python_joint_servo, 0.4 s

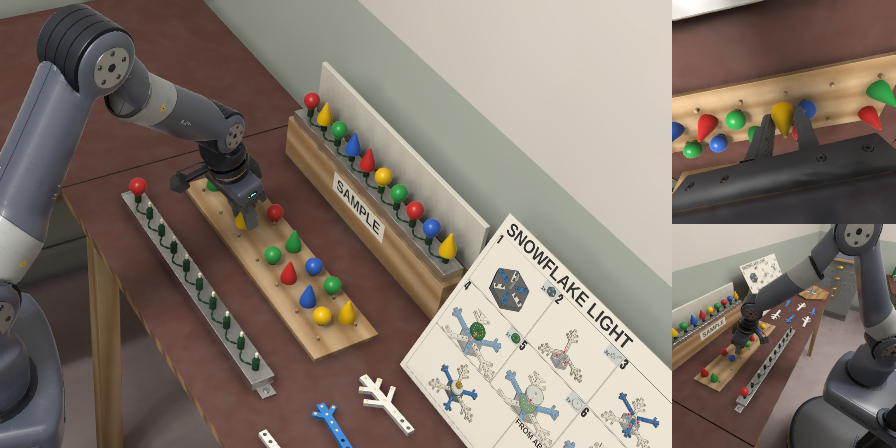R joints -30 41 89 -6 33 15, 519 249 861, 29 10 -95, -33 94 0, 27. Torso joints 460. Camera 72 -1093 2113, 31 68 -66, 94 -32 11
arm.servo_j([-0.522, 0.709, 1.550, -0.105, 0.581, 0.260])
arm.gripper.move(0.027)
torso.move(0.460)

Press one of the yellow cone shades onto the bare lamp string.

arm.servo_j([-0.608, 0.604, 1.654, -0.004, 0.579, 0.013])
arm.gripper.move(0.000)
